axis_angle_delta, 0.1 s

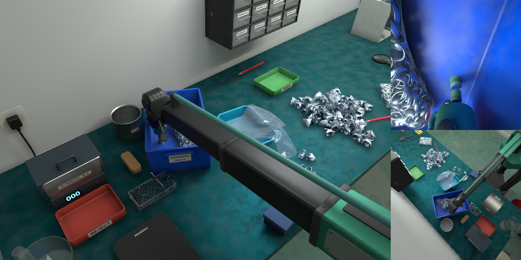R 708 681 5, 0 0 -100, -62 78 0, 0. Camera -63 425 798, 73 12 -68, 13 -99 -4

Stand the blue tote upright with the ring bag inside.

position: -0.1 0.1 0.0; rotation: 0.98 -0.21 -0.07 0.1; gripper: 4.0
